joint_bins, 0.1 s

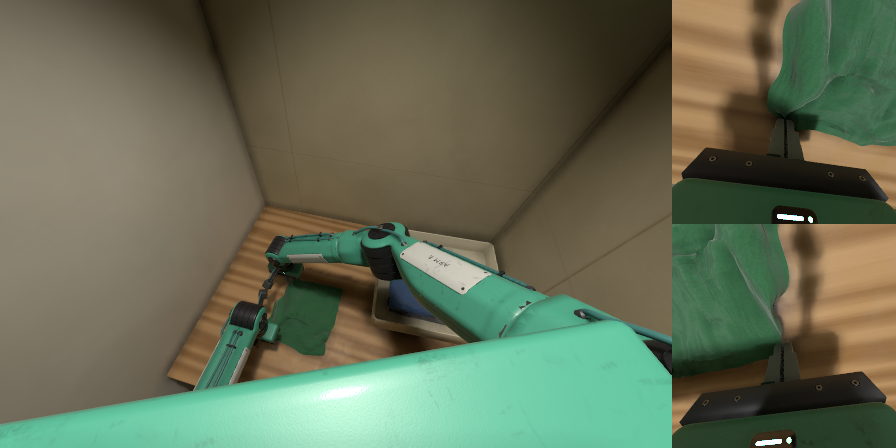R joints 56 -10 -109 40 73 -57 -95, 566 94 17, 2 -1 -100, 40 92 0, 2. L joints -9 11 -21 99 6 -87 -1, 372 180 15, 0 0 -100, -40 -92 0, 2. Torso joints 897. Base. Head -9 52. Camera 129 -10 881, 61 -9 -79, -15 -99 0

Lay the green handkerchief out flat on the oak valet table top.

128 127 128 127 128 128 127 9 128 128 128 128 128 128 128 9 128 128 128 128 128 128
